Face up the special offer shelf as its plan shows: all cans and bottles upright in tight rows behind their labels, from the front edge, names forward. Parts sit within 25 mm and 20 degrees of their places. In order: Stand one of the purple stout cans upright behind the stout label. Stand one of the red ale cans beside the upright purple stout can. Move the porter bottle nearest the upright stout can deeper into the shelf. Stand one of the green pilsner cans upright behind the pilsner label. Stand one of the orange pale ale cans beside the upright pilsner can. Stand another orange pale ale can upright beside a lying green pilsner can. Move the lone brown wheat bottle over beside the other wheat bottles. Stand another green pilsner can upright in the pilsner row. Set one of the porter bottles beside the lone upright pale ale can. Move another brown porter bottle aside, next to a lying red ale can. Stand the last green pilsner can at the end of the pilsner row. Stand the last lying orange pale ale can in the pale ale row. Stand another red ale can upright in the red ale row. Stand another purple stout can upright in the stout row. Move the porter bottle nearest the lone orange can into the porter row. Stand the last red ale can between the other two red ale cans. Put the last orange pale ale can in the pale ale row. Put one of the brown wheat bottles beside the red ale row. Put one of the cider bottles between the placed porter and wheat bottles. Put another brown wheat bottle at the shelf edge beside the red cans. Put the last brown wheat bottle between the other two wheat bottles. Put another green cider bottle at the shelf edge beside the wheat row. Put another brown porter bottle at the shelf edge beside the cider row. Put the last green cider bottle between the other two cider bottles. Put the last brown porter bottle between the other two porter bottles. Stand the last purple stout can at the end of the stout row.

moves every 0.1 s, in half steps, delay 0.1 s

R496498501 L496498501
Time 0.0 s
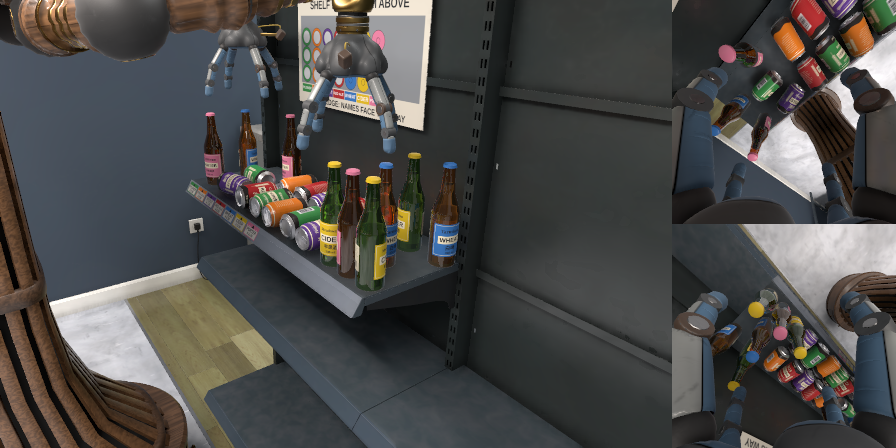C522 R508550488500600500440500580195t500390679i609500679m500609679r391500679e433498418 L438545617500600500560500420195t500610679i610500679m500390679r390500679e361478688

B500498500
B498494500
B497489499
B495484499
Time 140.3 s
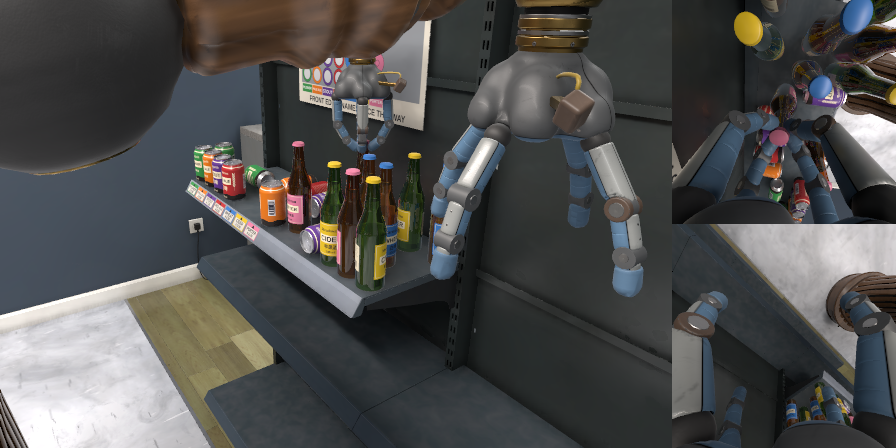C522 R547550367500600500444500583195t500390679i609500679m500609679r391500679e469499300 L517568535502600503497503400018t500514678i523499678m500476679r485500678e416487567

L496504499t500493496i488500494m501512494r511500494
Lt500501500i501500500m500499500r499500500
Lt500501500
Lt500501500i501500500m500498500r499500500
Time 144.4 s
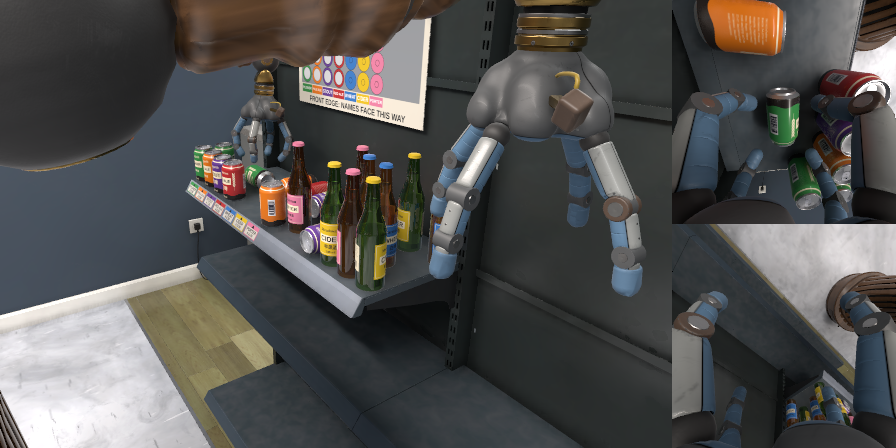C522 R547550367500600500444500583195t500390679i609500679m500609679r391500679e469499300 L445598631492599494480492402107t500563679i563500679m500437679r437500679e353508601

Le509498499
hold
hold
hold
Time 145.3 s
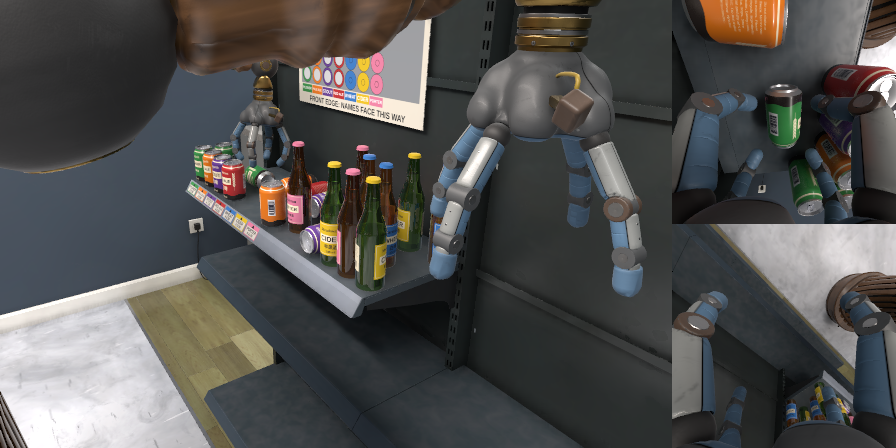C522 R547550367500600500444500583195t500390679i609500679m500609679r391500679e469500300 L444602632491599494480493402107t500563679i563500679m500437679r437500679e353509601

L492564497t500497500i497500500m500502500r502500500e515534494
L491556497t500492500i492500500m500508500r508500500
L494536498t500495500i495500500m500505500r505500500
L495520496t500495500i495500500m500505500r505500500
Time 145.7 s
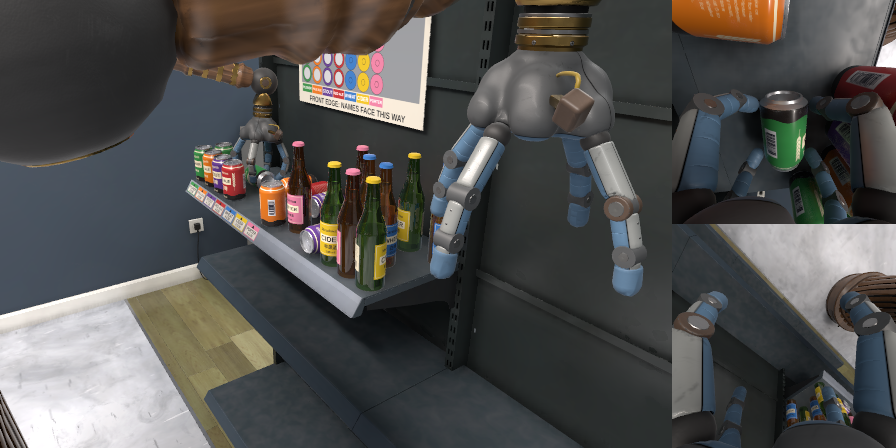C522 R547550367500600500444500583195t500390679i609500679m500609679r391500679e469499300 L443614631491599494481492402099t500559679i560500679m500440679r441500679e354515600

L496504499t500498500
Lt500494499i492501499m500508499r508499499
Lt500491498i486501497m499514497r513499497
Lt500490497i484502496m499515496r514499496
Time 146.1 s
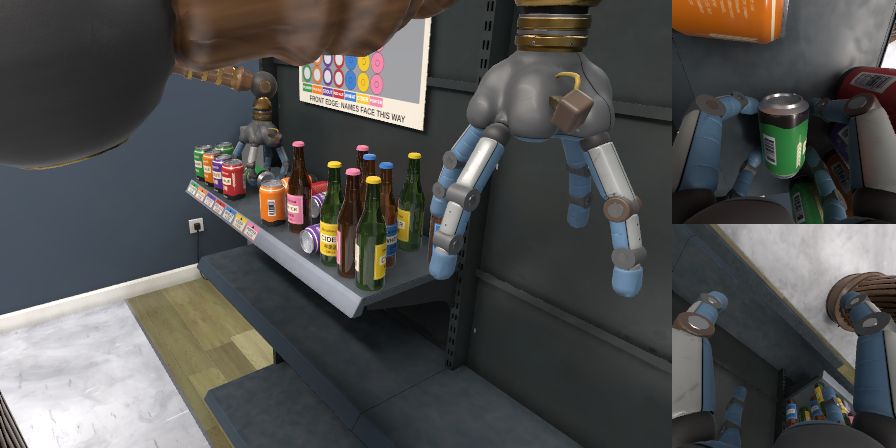C522 R547550367500600500444500583195t500390679i609500679m500609679r391500679e469499300 L443616631492599494480493402094t500556679i558499679m501443679r443501679e354517600

hold
Li487504497m497512497r512497497
hold
Lr511496498
L496494499
L496476499500502500500i487505497m496511498
L497450497501504498500
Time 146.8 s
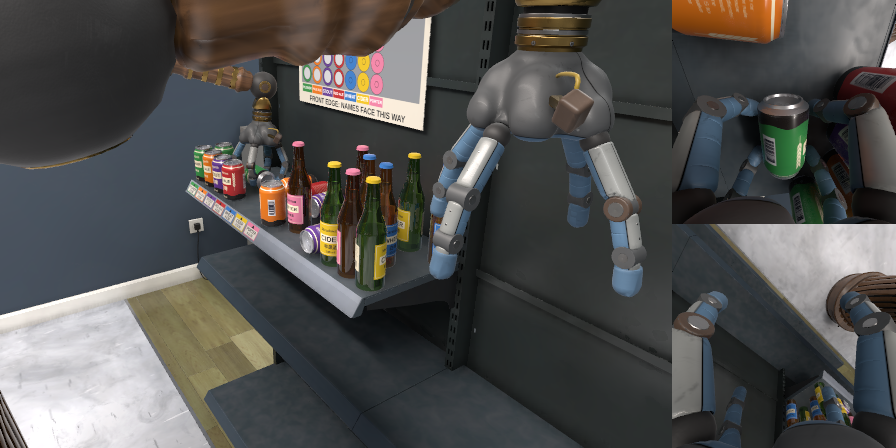C522 R547550367500600500444500583195t500390679i609500679m500609679r391500679e469499300 L442616631492599494480493402091t500555678i556498678m502445678r445502678e353517600

L497412490503510492500i487506497r511495497e476452509
L496378480505518485500e449434512
L497362467508530475500e423432509
L495368454514542467500i487507497m495512497e401444504
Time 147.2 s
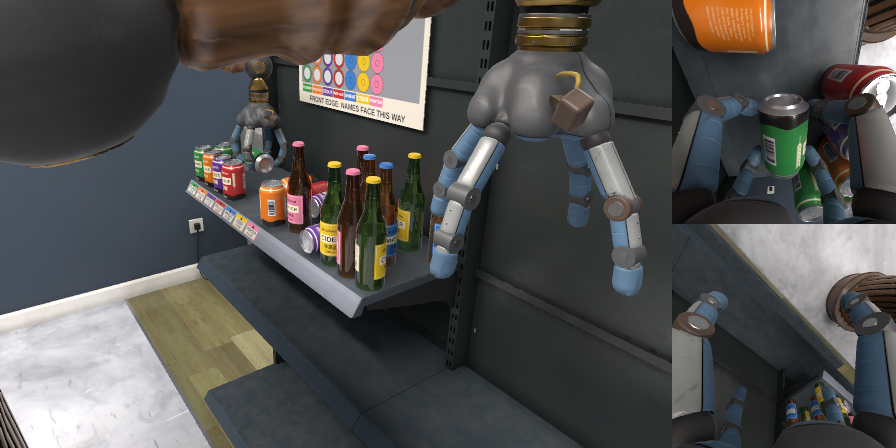C522 R547550367500600500444500583195t500390679i609500679m500609679r391500679e469500300 L443598629497600498472497404091t500555678i556498678m502445678r445501678e345506602

L495394447522550461500e397464498
L494436443526554460500e397492492
L496470444530554462500i487508497m494512497r511494498
L499486447536550464500
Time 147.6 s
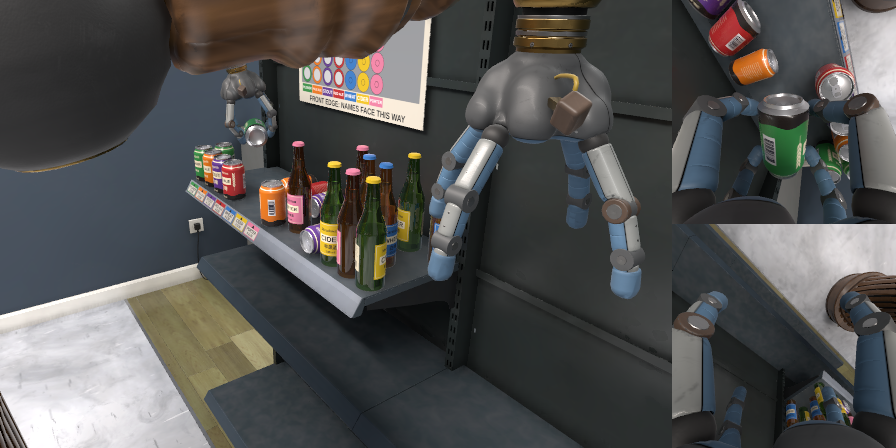C522 R547550366500600500444500583195t500390679i609500679m500609679r391500679e469500300 L443576618526596510442524422091t500555678i556499678m502445678r445502678e321498602

L499498447537546466500
L497502446538544471500
L496502450539538473500
L497504453538532475500i487509497m493511497r511493497e450558479
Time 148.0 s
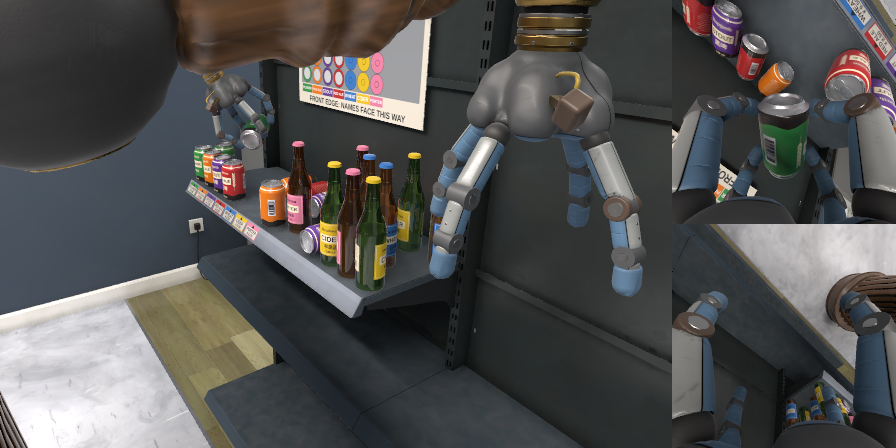C522 R547550367500600500444500583195t500390679i609500679m500609679r391500679e469500300 L444575607554582522429557459091t500556678i556499678m502445678r445502678e302506598

L499512455539530478500e455570476
L498522457541528478500e460590469
L497532459541524478500
L497538459543522481500
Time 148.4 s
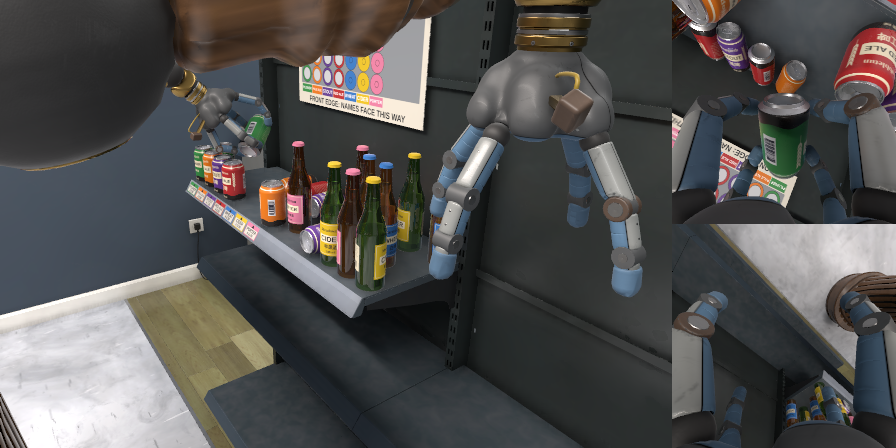C522 R547550367500600500444500583195t500390679i609500679m500609679r391500679e469499300 L445577598572562530435576497091t500556678i556500678m502445678r445502678e291521592

L497546461542520483500
L498552463539516484500m492510497r511492497
L498554468537512485500
L498554470532510486500
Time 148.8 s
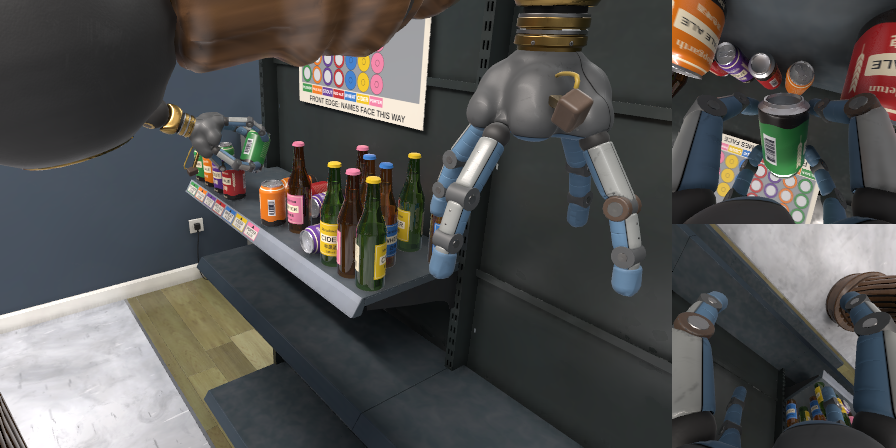C522 R547550367500600500444500583195t500390679i609500679m500609679r391500679e469499300 L446586589584542534448579531091t500556678i556500678m502445678r445502678e283548579

L496556473529508489500m491510498
L498554476527506490500e492586419
L498546482522504491500e498564438
L498536487517502493500e501540460
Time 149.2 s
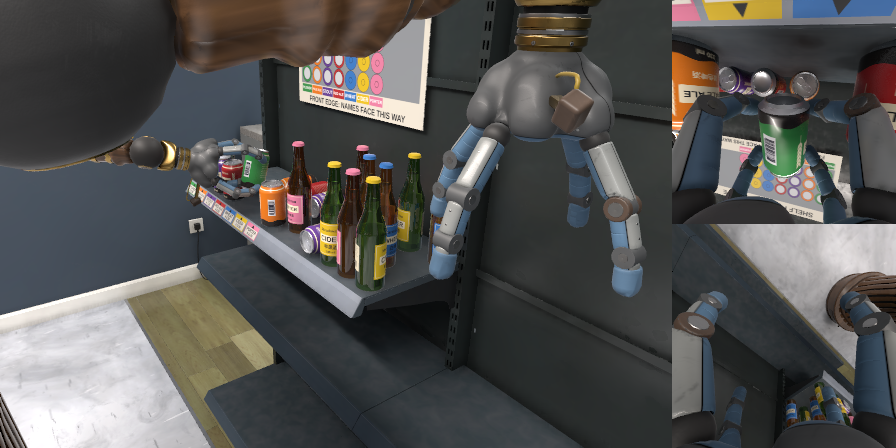C522 R547550367500600500444500583195t500390679i609500679m500609679r391500679e469499300 L446598583590525537458573553091t500556678i556500678m502445678r445502678e279570560

L497522490510502497500e503516484
L497510497504500499500e503502499
Le502498505
hold
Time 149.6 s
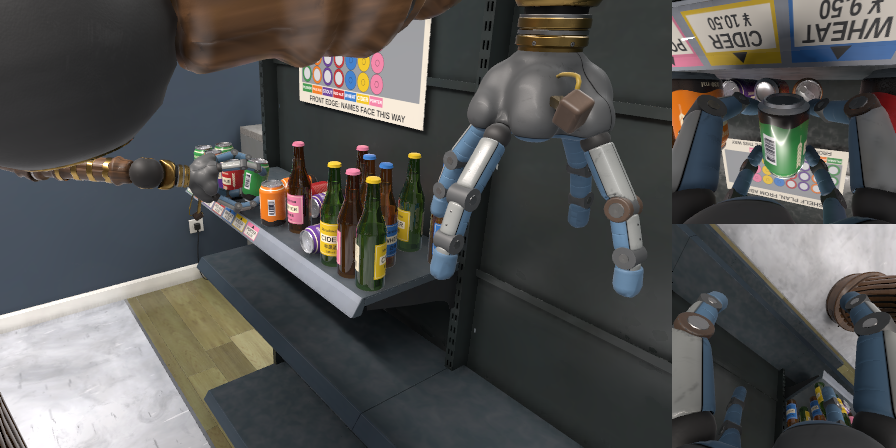C522 R547550367500600500444500583195t500390679i609500679m500609679r391500679e469499300 L446604581591519538460569560091t500556678i556500678m502445678r445502678e279576554

hold
L496508499498500499500m490511497r511491497e504502501
L496520499e504504499
L496524499e505506498
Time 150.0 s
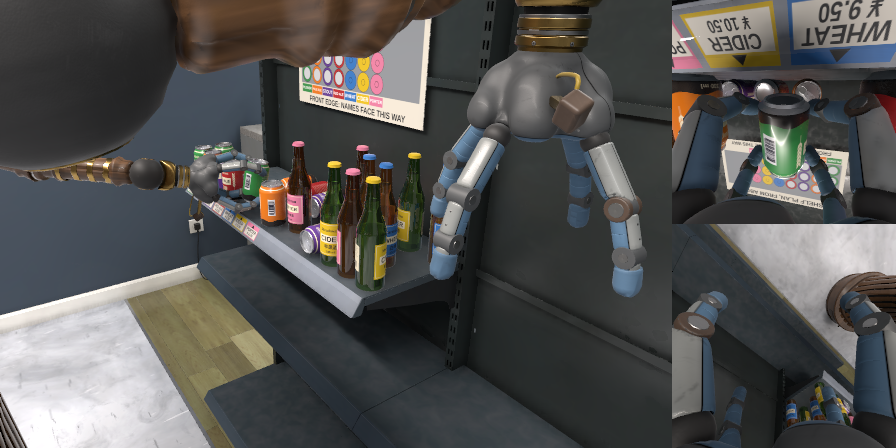C522 R547550367500600500444500583195t500390679i609500679m500609679r391500679e469499300 L446605581591519538460570560091t500556678i556500678m502445678r445502678e279576555

L496522501t500493499i490504498m493508498r508496498e505506498
L497512501t500498500i497502500m498503500r503498500e504504499
L497502501t500501500i501500500m500499500r499500500e503500503
Lm500498500e502502501
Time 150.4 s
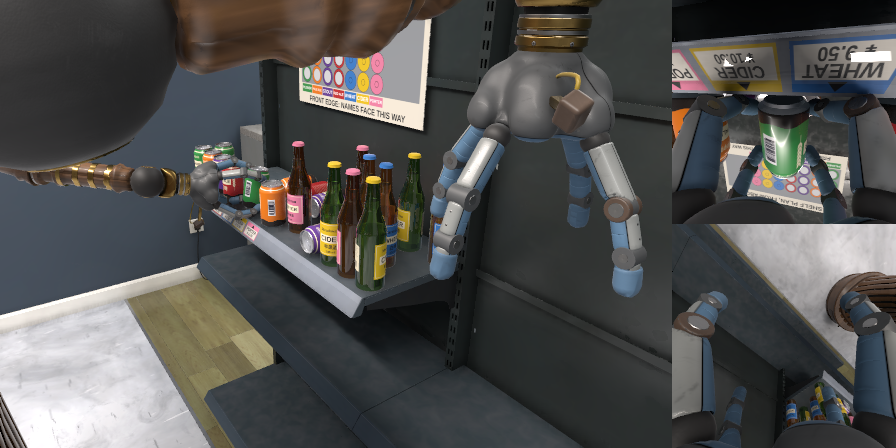C522 R547550367500600500444500583195t500390679i609500679m500609679r391500679e469499300 L446609581591519538460570560092t500557679i556499678m502445678r445503678e280577554

L497500501499500497500t500502500i501501500m499498500r498499500
hold
Lt500502500i501501500m499498500r498499500
L495500502t500506499i505501499m499494500r494499500e502496505
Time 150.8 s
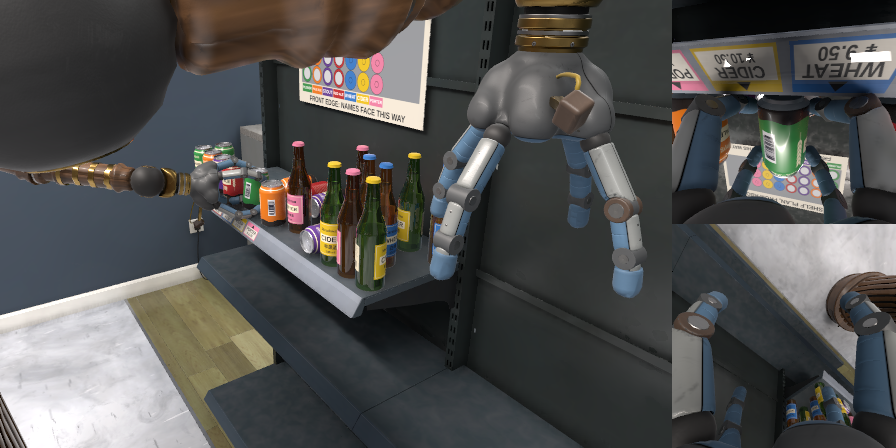C522 R547550367500600500444500583195t500390679i609500679m500609679r391500679e469499300 L446609581591520538460569560096t500558679i559499679m502443678r443502678e280576555

L495496502498500499500t500508500i506500500e502486518
L497492501496500505500t500508500i504500500m499495500r495499500e507468541
L497488501494500513500e516444565
L496488501490500522500t500499500e526418589
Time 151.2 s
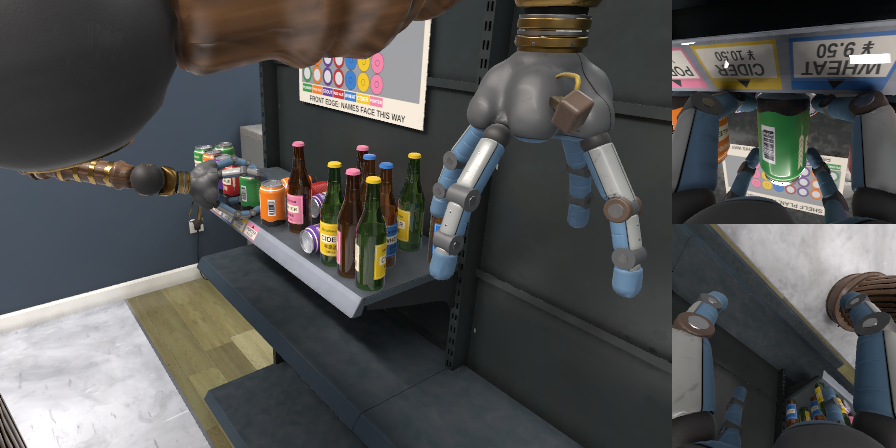C522 R547550367500600500444500583195t500390679i609500679m500609679r391500679e469499300 L446609581590522538459569559108t500566679i564500679m501438678r438501678e280572560

L496488501488500530500t500497500e543392608
L498486499484500535500e557386604
L498484499483500538500m499499500e567382595
L497484497484500541500e581368591
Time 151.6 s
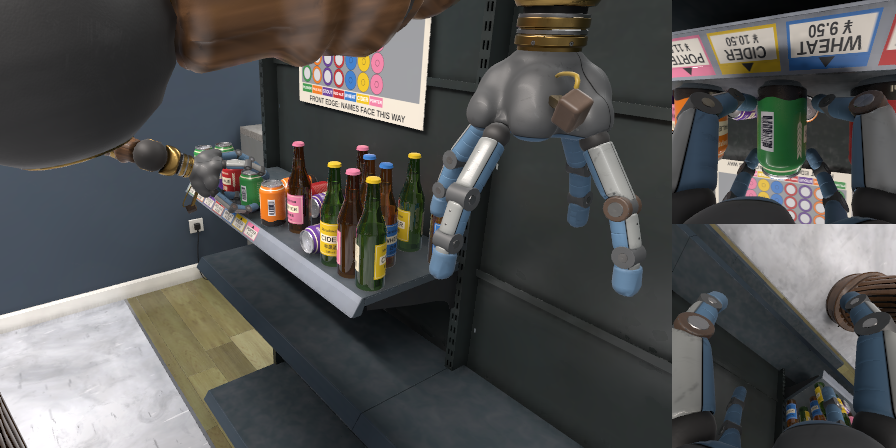C522 R547550367500600500444500583195t500390679i609500679m500609679r391500679e469499300 L445607581583543535445565552108t500564679i564500679m501437678r437501678e288551580

L497484497484502541500
L498484499484502541500t500497500i497500500m500503500r503499500
L499484502483500543500t500491500i491500500m500509500r508499500
L499484502482500545500t500488500i488500500m500511500r511499500
